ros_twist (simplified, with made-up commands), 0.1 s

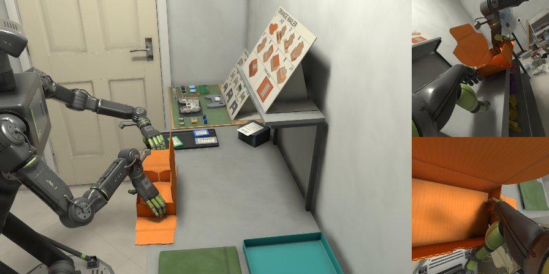R 433 -60 784, -23 16 -96, 76 -59 -28, 96, tips 15 -35 108, 21 127 109, 4 129 109, -13 129 105, -30 124 85. L 482 251 813, 18 -49 -85, -29 80 -52, 58, tips 15 -11 125, 21 -83 125, 4 -83 126, -12 -83 122, -28 -86 109. Base. Camera 476 -1337 1850, 13 85 -52, 99 -16 -1

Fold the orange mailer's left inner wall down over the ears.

right_twist: {linear: {x: 0.000, y: 0.000, z: 0.000}, angular: {x: 0.00, y: 0.00, z: 0.00}}
right_gripper: {position: 0.096}
right_thumb: {thumb_x: 0.000, thumb_y: 0.000, thumb_z: 0.000}
right_index: {index_x: 0.000, index_y: 0.000, index_z: 0.000}
right_middle: {middle_x: 0.000, middle_y: 0.000, middle_z: 0.000}
right_ring: {ring_x: 0.000, ring_y: 0.000, ring_z: 0.000}
right_little: {little_x: 0.000, little_y: 0.000, little_z: 0.000}
left_twist: {linear: {x: 0.002, y: -0.095, z: 0.054}, angular: {x: -0.33, y: -0.08, z: -0.04}}
left_gripper: {position: 0.058}
left_thumb: {thumb_x: 0.000, thumb_y: 0.000, thumb_z: 0.000}
left_index: {index_x: 0.000, index_y: 0.000, index_z: 0.000}
left_middle: {middle_x: 0.000, middle_y: 0.000, middle_z: 0.000}
left_ring: {ring_x: 0.000, ring_y: 0.000, ring_z: 0.000}
left_little: {little_x: 0.000, little_y: 0.000, little_z: 0.000}
cmd_vel: {linear: {x: 0.000, y: 0.000}, angular: {z: 0.00}}
